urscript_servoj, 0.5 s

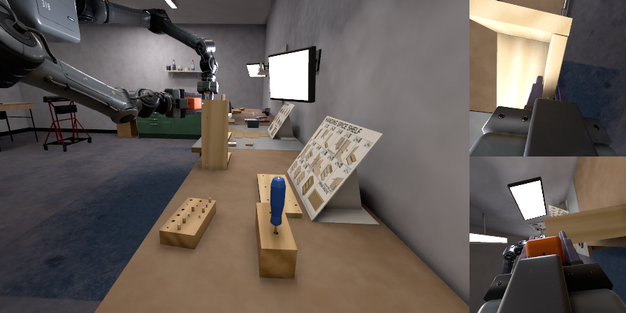R joints 30 38 -83 105 33 -8 127, 493 9 1173, 75 66 -4, -1 -5 -100, 46. L joints 95 40 -121 79 -55 24 30, 544 262 1139, -7 -28 -96, -97 22 0, 22. Torso joints 686. Base. Camera 487 -873 1227, 16 95 -28, 99 -17 2
servoj([0.5190, 0.6656, -1.4515, 1.8295, 0.5717, -0.1343, 2.2099]) # right
rq_move(130) # right
servoj([1.6619, 0.6975, -2.1204, 1.3869, -0.9534, 0.4133, 0.5219]) # left
rq_move(196) # left
set_torso([0.686])
set_base([0.000, 0.000, 0.0000])

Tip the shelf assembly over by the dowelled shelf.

servoj([0.5198, 0.6619, -1.4501, 1.8293, 0.5710, -0.1359, 2.2089]) # right
rq_move(157) # right
servoj([1.6587, 0.6933, -2.1176, 1.3833, -0.9454, 0.4207, 0.5141]) # left
rq_move(254) # left
set_base([0.000, 0.000, -0.0001])
